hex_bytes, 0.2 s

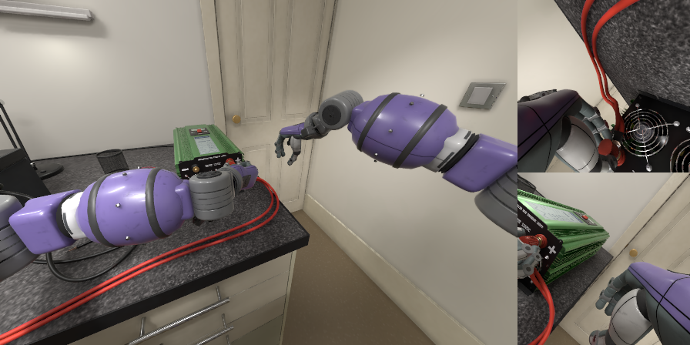R 86 221 508, -10 97 23, -53 -25 81, 29, tips 15 25 124, 24 70 126, 6 69 125, -10 40 66. L -75 231 457, -40 1 91, -85 -39 -37, 19, tips 15 -29 124, 23 -64 125, 7 -63 125, -10 -40 64. Base. Head 0 29. Camera 348, 0 48 88, 100 0 0

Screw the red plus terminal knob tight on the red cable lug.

800800800800800800B158008008008008008008008008008008008008038078037F48024CAF8880A7DD7F5800800800800800800800800800800800800800800
